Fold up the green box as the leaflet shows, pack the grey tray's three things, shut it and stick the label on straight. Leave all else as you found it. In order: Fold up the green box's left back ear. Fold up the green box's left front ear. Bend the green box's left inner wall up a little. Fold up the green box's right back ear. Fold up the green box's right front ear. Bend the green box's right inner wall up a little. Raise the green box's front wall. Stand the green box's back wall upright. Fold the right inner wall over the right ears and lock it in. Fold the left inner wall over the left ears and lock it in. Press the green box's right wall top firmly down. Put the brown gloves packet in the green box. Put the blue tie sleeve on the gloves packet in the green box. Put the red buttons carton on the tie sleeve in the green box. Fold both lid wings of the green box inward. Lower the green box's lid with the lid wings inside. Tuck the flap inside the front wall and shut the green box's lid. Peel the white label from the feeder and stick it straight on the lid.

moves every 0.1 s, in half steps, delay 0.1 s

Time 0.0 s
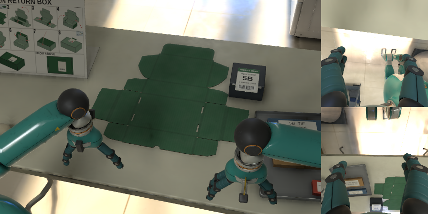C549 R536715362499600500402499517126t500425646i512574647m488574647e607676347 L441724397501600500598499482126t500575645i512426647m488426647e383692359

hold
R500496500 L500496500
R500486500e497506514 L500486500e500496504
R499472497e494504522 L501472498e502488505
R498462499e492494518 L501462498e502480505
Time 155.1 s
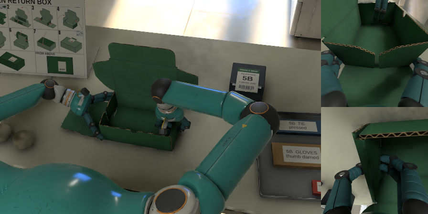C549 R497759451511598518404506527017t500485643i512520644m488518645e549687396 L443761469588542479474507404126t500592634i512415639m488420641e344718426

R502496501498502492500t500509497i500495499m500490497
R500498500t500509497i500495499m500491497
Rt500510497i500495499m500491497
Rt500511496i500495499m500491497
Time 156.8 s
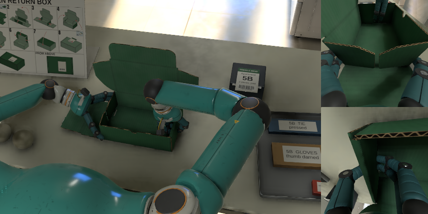C549 R497760451524596515406519529004t500490644i512511643m488511645e544686401 L443761469588542479474507404126t500592634i512415639m488420641e344718426

Rt500524487m500480491
R504508500
R504508500498502499500
Rt500523487i500488495m500481492
Rt500517491i500492497m500486494
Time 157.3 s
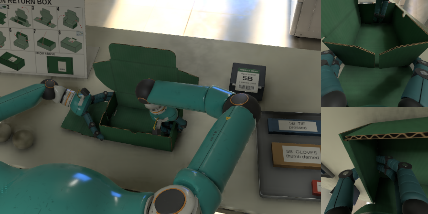C549 R497760451531594513408526531005t500489644i512511643m488511645e540686403 L443761469588542479474507404126t500592634i512415639m488420641e344718426

R504510500t500514494i500495499m500489496
Rt500511495i500497500m500491497
R504512500t500510496i500499500m500492498
Rt500508496i500499500m500493498
Rt500508497i500500501m500494499
Rt500507497m500495499
Ri500501501
Rm500496499
Rt500506498
Rt500505499m500497500
Rt500502499m500499500
Rt500499500m500501500
R504508500499500502500t500498500i500502500m500502500
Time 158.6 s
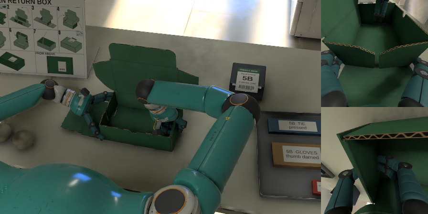C549 R497760451532594513409527531007t500488645i512513645m488512645e540687403 L443761469588542479474507404126t500592634i512415639m488420641e344718426

R504504500t500497500i500504500m500503500
R504502500501500503500t500496500i500505500m500504500
R503500499t500495500i500505501
R501500498501500503500t500492500i500509501m500508501
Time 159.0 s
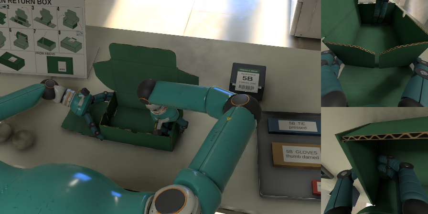C549 R498761451530594513408525530013t500485645i512516645m488515645e541687403 L443761469588542479474507404126t500592634i512416639m488420641e344718426

R500498500500500504500i500510502m500509501
R502490501502498513500t500495500i500510502m500509501
R503480499505494524500t500495501i500511502m500508501
R503474499508494530500t500495501i500510501m500507501
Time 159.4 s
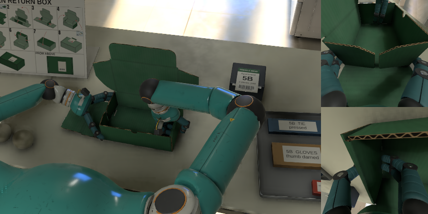C549 R498760451525596514407520530030t500478645i512525646m488524646e543686401 L443761469588542479474507404126t500592634i512416639m488420641e344718426

R503472499508494530500
R502456501504496521500t500498500i500500499
R502438501503498511500i500496500m500499500
R500430500503498506500i500494499m500497499
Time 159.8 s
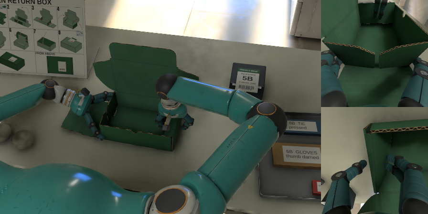C549 R498752451505598520404500526043t500473646i512535647m488532647e553684393 L443761469588542479474507404126t500592634i512416639m488420641e344718426

R500434500502498505500i500494500m500495500e508462491
R499458502m500497500
R499486502499500502500t500502500m500498500
Rt500499500i500498500m500498500
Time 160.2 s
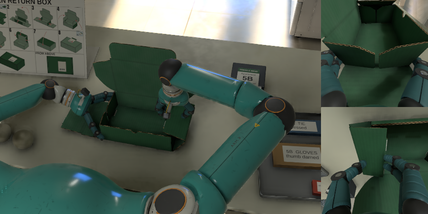C549 R498739451501598522403495525038t500473646i512528647m488528647e555677391 L443761469588542479474507404126t500591634i512416639m488420641e344718426

Rt500499500
Rt500499500
hold
R500498500t500493500i500507500m500507500
R504492497501500503500
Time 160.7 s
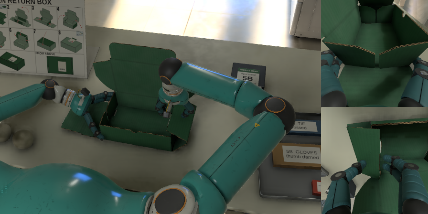C549 R498739451501598521403495525037t500472646i512527647m488526647e555677391 L443761469588542479474507404126t500592634i512416639m488420641e344718426

R506486497
R509486496500500504500
R509488496502498508500t500494500i500506500m500506500
R512492495503498511500t500491500i500508500m500509500
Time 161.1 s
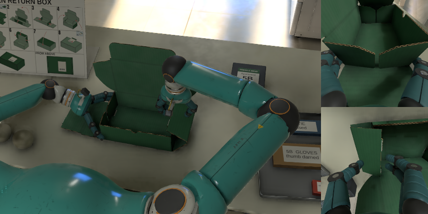C549 R499736450498598522404492525050t500466646i512533647m488533647e557676389 L443761469588542479474507404126t500592634i512416639m488420641e344718426

R515498494505496516500
R517506494505494524500
R521512491507494529500
R524516490508494530500
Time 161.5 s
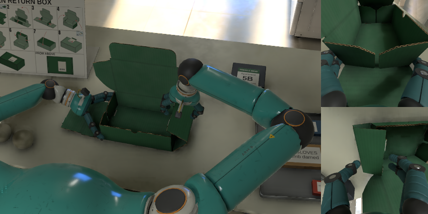C549 R502736449483595525405477521066t500458646i512541647m488541647e563677381 L443761469588542479474507404126t500592634i512416639m488420641e344718426

R524518490509492533500
R521518491510492535500
R517520494510492535500t500497500i500503500m500503500
R510522494509492533500
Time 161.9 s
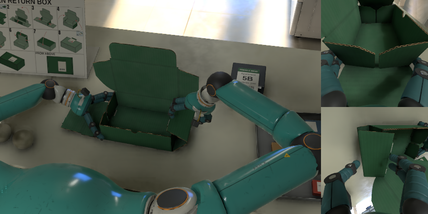C549 R506739447458586530413452513067t500457646i512541647m488542647e572682368 L443761469588542479474507404126t500592634i512416639m488420641e344718426

R502526497507494532500t500498500
R495528502508494530500
R488526505506496522500t500505500i500495500m500496500
R483520506503498506500i500495500
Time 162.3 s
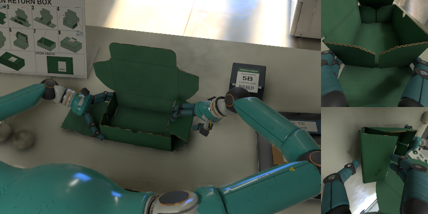C549 R506744446438572532426433506072t500455646i512543647m488544647e574689361 L443761469588542479474507404126t500592634i512416639m488420641e344718426

R477514508499502493500t500505500i500495500e493494521
R475510507495504484500t500505500i500496500m500495500
R475506509493504480500t500502500i500499500m500499500
R476506510492504477500t500505499i500497499m500497499
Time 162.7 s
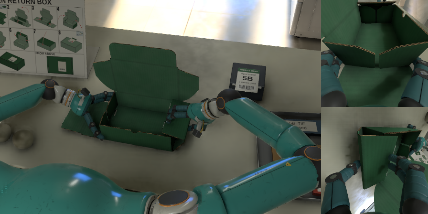C549 R501747448443576532422438508061t500461646i512539647m488539647e573690365 L443761469588542479474507404126t500592634i512416639m488420641e344718426

R476506510494506474500t500506499i500495499m500496499
R476504510493506471500t500503499i500497499m500498499
R478502511491508467500t500506500i500494500m500495500
R478502511491508467500
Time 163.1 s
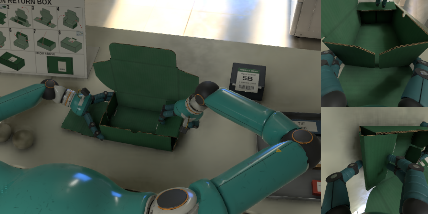C549 R496748450461587530411456514054t500464645i512536646m488536646e568687374 L443761469588542479474507404126t500592634i512416639m488420641e344718426

R479504509491508467500t500507500i500494500m500495500
R483508509491506467500t500504500i500497500m500498500e453482559
R486510508492506470500t500504500i500497500m500497500
R490516506493506471500t500503500i500499500m500499500
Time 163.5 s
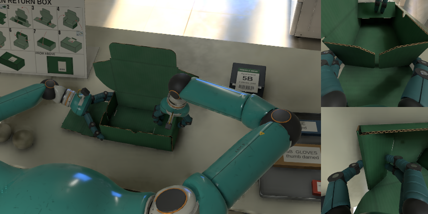C549 R493750451486596525404480522047t500467645i512531646m488532646e559684387 L443761469588542479474507404126t500591634i512415639m488420641e344718426

R495518504494504478500t500502500
R499512502497502489500t500501500i500501500m500501500
hold
hold
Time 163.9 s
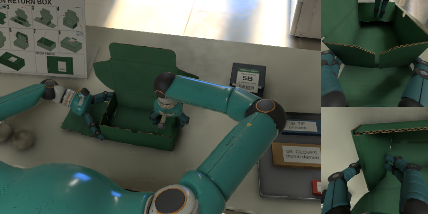C549 R493752452500597522403494525047t500467645i512531646m488531646e552683394 L443761469588542480474507404126t500592634i512415639m488420641e344718426

Rm500501500
R500506500497500498500t500503499i500498500m500499500
R502516501496502491500t500507499i500495500m500496500
R504520500497502489500t500515496i500489498m500490498
R504520500498502492500t500517495i500488497m500488497
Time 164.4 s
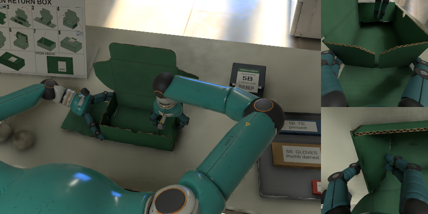C549 R493754452503598521403497526045t500468645i512530646m488531646e551683395 L443761469588542480474507404126t500592634i512415639m488420641e344718426

R504518500498502495500t500518495i500486497m500487497
R503518499t500517496i500487497m500490498
R503516499t500516496i500489498m500491498
R503514499501498503500t500516496i500490498m500492498
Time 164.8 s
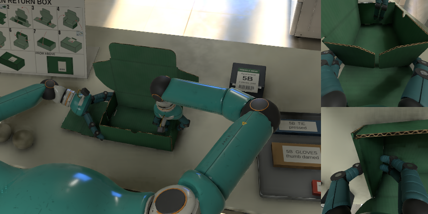C549 R495757451508598519404503528022t500479642i512519644m488518644e549684396 L443761469588542480474507404126t500592634i512415639m488420641e344718426

R501514498500498504500t500516495i500491498m500492498
R501514498500498504500t500515495i500492498m500492498
R498512499502498505500t500515495i500493498m500492498
R498508499502498508500t500514495i500493498m500492498
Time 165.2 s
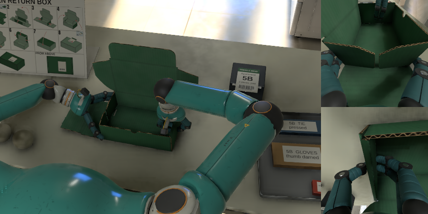C549 R497758451507598520404501527005t500488641i512510642m488510642e551685395 L443761469588542479474507404126t500592634i512415639m488420641e344718426

R498506499503498511500t500514495i500492498m500491497
R499506497502496513500t500515494i500491497m500489496
R501506498500496512500t500516494i500489497m500488495
R503506499501498510500t500516493i500488495m500486494
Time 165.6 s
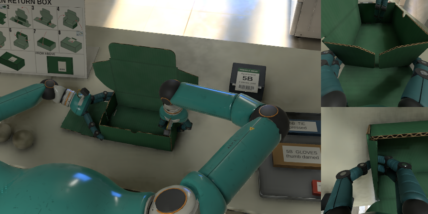C549 R497758451499598522403493525004t500490641i512510644m488510643e555686391 L443761469588542479474507404126t500592634i512415639m488420641e344718426

R504504497503498511500t500517493i500486495m500484494
R504504497503498511500t500517492i500484493m500483492
R504504497501498507500t500518492i500483493m500481491
R504504497
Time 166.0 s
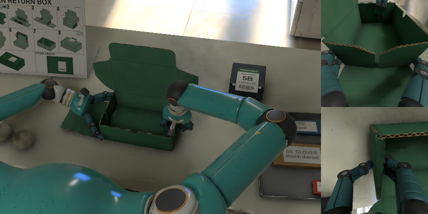C549 R498758451492597524404487524003t500491642i512511645m488511644e558686388 L443761469588542479474507404126t500592634i512415639m488420641e344718426

R503504499499500502500i500482492m500480490
hold
hold
R501506498498502492500
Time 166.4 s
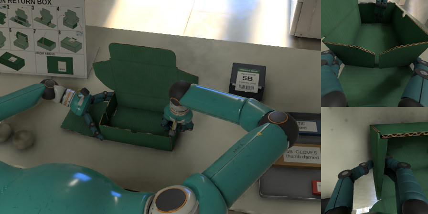C549 R498758450491597524404485523003t500491642i512511645m488511644e559686388 L443761469588542479474507404126t500592634i512415639m488420641e344718426

R500506500495504481500i500481491m500479489
R497508501492506477500
R497508501492506477500
R499510502493506475500e463492534
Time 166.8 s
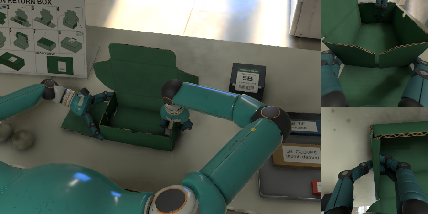C549 R497758450502598521403496526003t500490643i512510645m488511644e554686392 L443761469588542479474507404126t500592634i512415639m488420641e344718426

R499512502493506475500
R499512502493506475500i500483493
R499512502493506475500
R502514501491506475500
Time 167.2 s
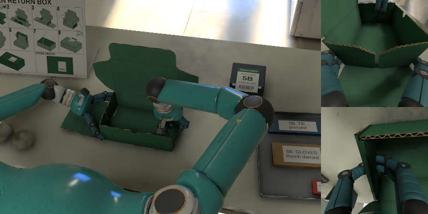C549 R497758450520597516406514530003t500489643i512509644m488509643e546684399 L443761469588542479474507404126t500592634i512415639m488420641e344718426

R502514501492504477500t500521489i500486494m500482491
R503514502494502485500
hold
hold
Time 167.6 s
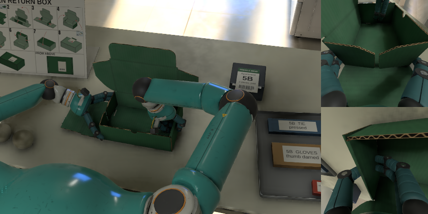C549 R496758451534593511410530531004t500487644i512508644m488508642e537684405 L443761469588542479474507404126t500591634i512415639m488420641e344718426

R507512499502500505500 Lt500487507i500503501m500522507
R507512499504498514500 L501504498t500496502i500501500m500507503
R505512498504498518500 L501502498t500501499i500499499m500499499
R504512500504496518500 Lt500502498i500497499m500498499
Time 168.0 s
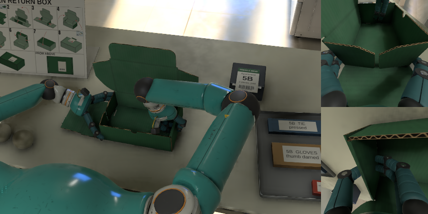C549 R496758451530594513408525531003t500487644i512508644m488508642e540684403 L443761469588542479474507404126t500592634i512415638m488419641e344718426

R504512500504496518500 L501500498t500504497i500496499m500498498
R503510499504496518500 L497496501t500505496i500495498m500497498
R503510499504496518500 L472482509t500507494i500489494m500483490
R503510499505496519500 L446466518t500506495i500489493m500481488e471470495
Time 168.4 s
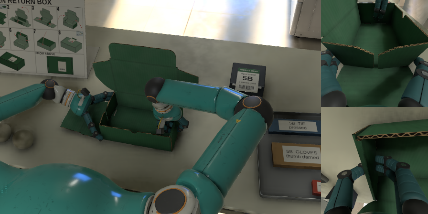C549 R497758451517597517405512529003t500488644i512508644m488508643e547685398 L443761468588542478474506404126t500595631i512410636m488415638e344718426

R503510499505496519500 L434458520i500490494m500486491e464464494
R503510499504496521500e529504473 L429456520m500495496e465466489
R503510499504496521500 L423452514t500501499i500497498e462464486
R503510499504496521500 L418446511t500501499e461468480
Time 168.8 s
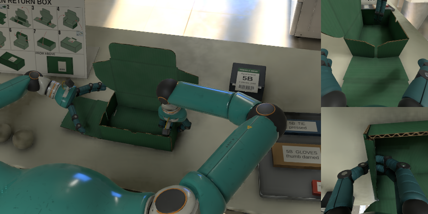C549 R497758451503598521404497526003t500489643i512509644m488509643e554685393 L429752472588542479474505404126t500601626i512398629m488400630e337711424

R503508499504496521500m500481489 L413446508e461474476
R501508498505496519500 L417446508
R500508500502496513500 L450466507
Rt500519491m500479488 L485490503
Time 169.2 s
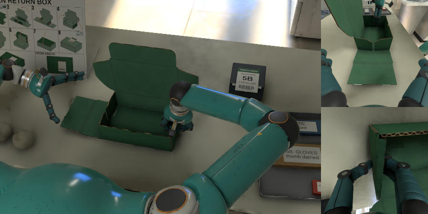C549 R497758450488596525404482523003t500490643i512510645m488510644e559686387 L410740474588542479474506404126t500602626i512398629m488400630e328703419

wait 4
L500500500
Rt500518492
hold
hold
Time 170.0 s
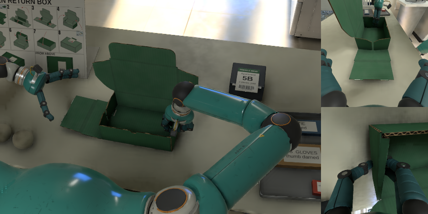C549 R497758451486596525404480522003t500490643i512510645m488510644e560686386 L408738474588542478474505404126t500602626i512398629m488400630e327702419

Lt500499501i500501501m500499499
Lt500493507i500508507m500505505
Ri500484492m500478487 Lt500484514i500518513m500515511
Lt500477517i500525515m500523515
Lt500479514i500522513m500522513
Li500514507
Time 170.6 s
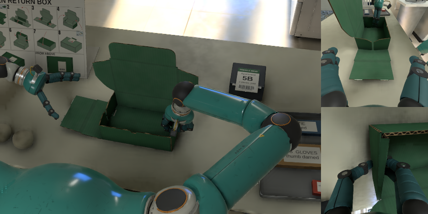C549 R497758451486596525404480522003t500490643i512510645m488510644e560686386 L408738474588542478474505404126t500585640i512417642m488416642e327702419

Li500506503m500507503
hold
Rt500517492m500477486
L505496498511510504500t500492500i500509500m500508500
